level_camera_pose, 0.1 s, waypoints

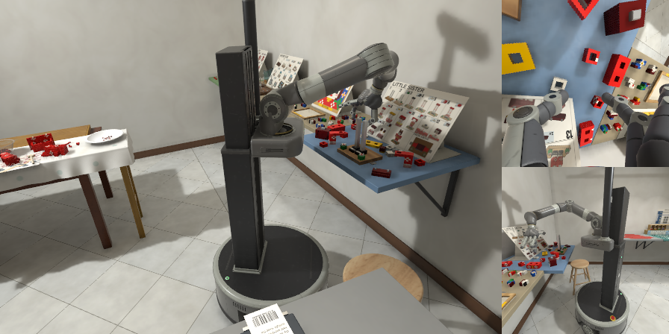R 535 558 1577, -23 91 33, -54 -40 74, 60, tips 0 -43 176, 30 124 157, 0 40 178, -30 124 158. Base. Camera 1427, -3 45 89, 100 7 0
R634639644477591533446460574060t500500500i500500500m500500500r500500500 B500500500

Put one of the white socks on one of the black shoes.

R633641644476592532446460574060i500501500r500501499 B501500500
